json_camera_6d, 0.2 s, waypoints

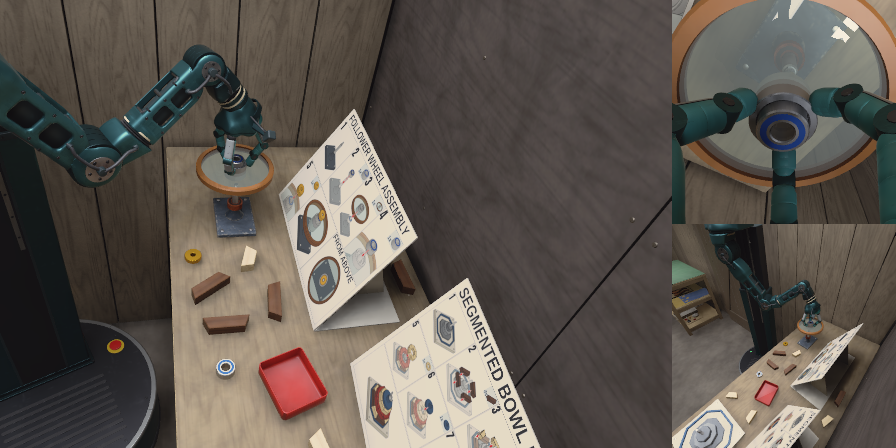R -223 -138 1145, -18 71 68, -92 11 -37, 41, tips 0 -29 152, 25 14 152, -25 14 152. Base. Camera 876, 18 -72 -67
{"arm": {"position": [-0.223, -0.138, 1.145], "rotation": [0.335, 0.690, -0.641, -0.924, 0.110, -0.365], "gripper": 0.041, "thumb": [0.000, -0.029, 0.152], "index": [0.025, 0.014, 0.152], "middle": [-0.025, 0.014, 0.152]}, "base": [0.000, 0.000, 0.000]}

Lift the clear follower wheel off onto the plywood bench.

{"arm": {"position": [-0.238, -0.179, 1.164], "rotation": [0.415, 0.678, -0.607, -0.892, 0.170, -0.420], "gripper": 0.027, "thumb": [0.000, -0.009, 0.143], "index": [-0.001, -0.001, 0.138], "middle": [0.001, -0.001, 0.138]}, "base": [0.000, 0.000, 0.000]}
